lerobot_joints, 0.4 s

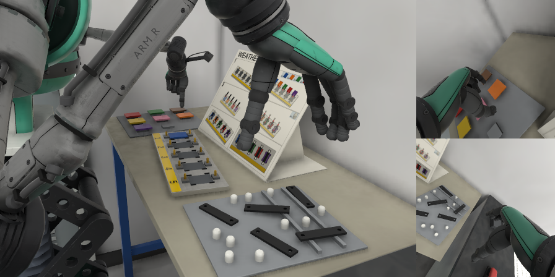R joints -14 42 57 136 67 -100 2, 321 -433 265, 0 0 -100, 100 0 0, 96, tips 15 -12 123, 21 106 124, 4 106 125, -13 107 122, -28 104 102. L joints 56 65 -64 98 36 -90 104, 500 425 78, -1 0 -100, -33 -94 0, 42, tips 15 -7 124, 15 -86 125, 6 -43 74, -10 -40 66, -22 -39 60. Torso joints 261. Base. Camera 65 -768 413, 39 85 -35, 91 -41 0
{"right_j1.pos": -14.5, "right_j2.pos": 41.8, "right_j3.pos": 57.5, "right_j4.pos": 135.8, "right_j5.pos": 66.8, "right_j6.pos": -100.4, "right_j7.pos": 2.3, "right_grip.pos": 100, "right_thumb_x.pos": 14.9, "right_thumb_y.pos": -12.0, "right_thumb_z.pos": 123.1, "right_index_x.pos": 21.1, "right_index_y.pos": 105.6, "right_index_z.pos": 124.2, "right_middle_x.pos": 3.9, "right_middle_y.pos": 106.3, "right_middle_z.pos": 125.3, "right_ring_x.pos": -12.5, "right_ring_y.pos": 106.7, "right_ring_z.pos": 121.6, "right_little_x.pos": -28.2, "right_little_y.pos": 104.4, "right_little_z.pos": 102.2, "left_j1.pos": 55.9, "left_j2.pos": 64.7, "left_j3.pos": -64.5, "left_j4.pos": 98.2, "left_j5.pos": 36.5, "left_j6.pos": -90.2, "left_j7.pos": 104.5, "left_grip.pos": 44, "left_thumb_x.pos": 14.8, "left_thumb_y.pos": -7.4, "left_thumb_z.pos": 124.3, "left_index_x.pos": 15.2, "left_index_y.pos": -86.2, "left_index_z.pos": 125.3, "left_middle_x.pos": 6.3, "left_middle_y.pos": -43.4, "left_middle_z.pos": 74.2, "left_ring_x.pos": -9.9, "left_ring_y.pos": -39.8, "left_ring_z.pos": 66.1, "left_little_x.pos": -21.5, "left_little_y.pos": -38.8, "left_little_z.pos": 59.6, "t1.pos": 260.9, "forward.pos": 0.0, "left.pos": 0.0, "turn_left.pos": 0.0}

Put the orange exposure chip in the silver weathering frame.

{"right_j1.pos": -14.3, "right_j2.pos": 42.0, "right_j3.pos": 57.7, "right_j4.pos": 135.8, "right_j5.pos": 67.0, "right_j6.pos": -100.6, "right_j7.pos": 2.4, "right_grip.pos": 100, "right_thumb_x.pos": 14.9, "right_thumb_y.pos": -12.0, "right_thumb_z.pos": 123.1, "right_index_x.pos": 21.1, "right_index_y.pos": 105.6, "right_index_z.pos": 124.3, "right_middle_x.pos": 3.9, "right_middle_y.pos": 106.3, "right_middle_z.pos": 125.3, "right_ring_x.pos": -12.6, "right_ring_y.pos": 106.7, "right_ring_z.pos": 121.6, "right_little_x.pos": -28.2, "right_little_y.pos": 104.3, "right_little_z.pos": 102.2, "left_j1.pos": 58.4, "left_j2.pos": 57.9, "left_j3.pos": -65.6, "left_j4.pos": 86.6, "left_j5.pos": 37.8, "left_j6.pos": -96.6, "left_j7.pos": 114.8, "left_grip.pos": 44, "left_thumb_x.pos": 14.8, "left_thumb_y.pos": -8.2, "left_thumb_z.pos": 124.3, "left_index_x.pos": 15.3, "left_index_y.pos": -85.7, "left_index_z.pos": 125.3, "left_middle_x.pos": 6.3, "left_middle_y.pos": -43.1, "left_middle_z.pos": 74.2, "left_ring_x.pos": -9.9, "left_ring_y.pos": -39.7, "left_ring_z.pos": 66.1, "left_little_x.pos": -21.3, "left_little_y.pos": -38.8, "left_little_z.pos": 59.6, "t1.pos": 259.4, "forward.pos": -0.1, "left.pos": 0.0, "turn_left.pos": 0.0}
